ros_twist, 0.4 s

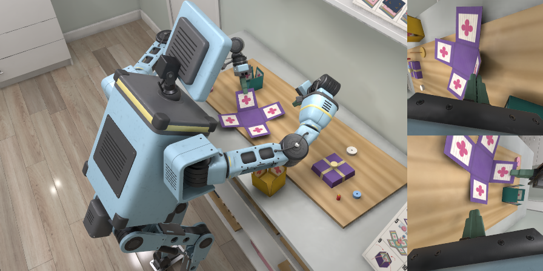R 650 -94 123, -11 63 -77, -15 75 64, 0. L 557 137 90, -17 -53 -83, 29 78 -56, 0. Base. Camera -309 -1058 1267, 33 63 -70, 84 -54 -8

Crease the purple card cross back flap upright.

right_twist: {linear: {x: -0.007, y: 0.041, z: -0.130}, angular: {x: 0.00, y: 0.00, z: 0.00}}
right_gripper: {position: 0.000}
left_twist: {linear: {x: 0.082, y: -0.066, z: 0.004}, angular: {x: 0.14, y: -0.05, z: -0.96}}
left_gripper: {position: 0.000}
cmd_vel: {linear: {x: 0.000, y: 0.000}, angular: {z: 0.000}}
